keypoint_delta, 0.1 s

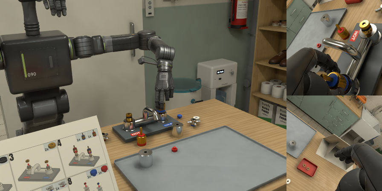R -282 62 1002, 0 100 -1, 47 0 -88, 96, tips 15 -12 123, 21 106 124, 4 106 125, -13 107 122, -28 104 102. L 56 464 1150, 0 100 1, 12 -1 99, 26, tips 15 -27 124, 24 -68 125, 7 -69 125, -10 -42 56, -22 -42 51. Camera 1402, -1 34 94, 100 4 0

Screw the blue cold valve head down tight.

R500500500499500500499500499 L499500499510501483490501520t503470488i498514496m499517494r500500500l500500500
